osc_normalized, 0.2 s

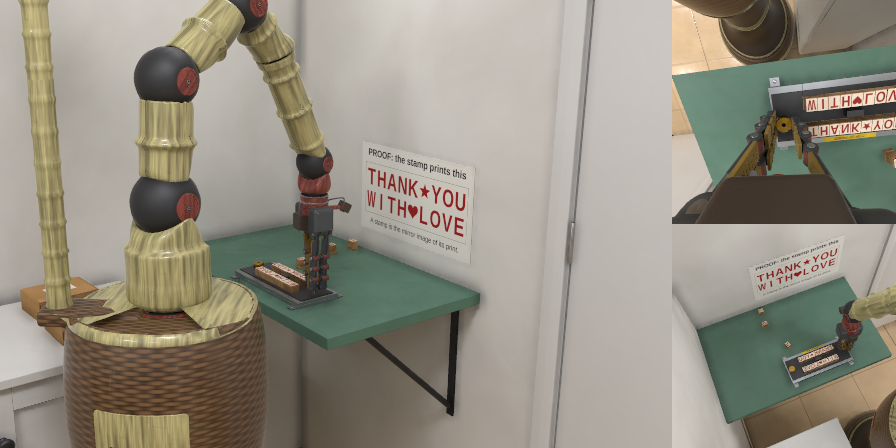R 399 -239 55, -1 1 -100, 80 59 0, 24. Camera -1448 -416 723, 96 7 -28, 7 -100 1

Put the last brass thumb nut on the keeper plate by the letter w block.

[0.001, 0.005, -0.009, 0.000, 0.000, 0.000, 0.75]
